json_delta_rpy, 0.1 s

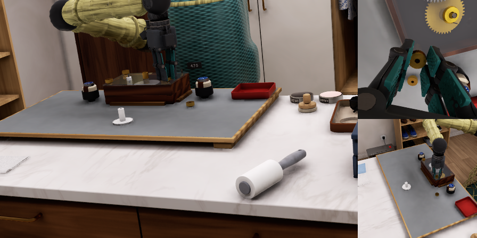R 765 55 127, 1 0 -100, -74 67 0, 22. Camera 2530 616 540, -91 -28 -29, -25 96 -13

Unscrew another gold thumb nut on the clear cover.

{"arm": {"grip": 0.11}}
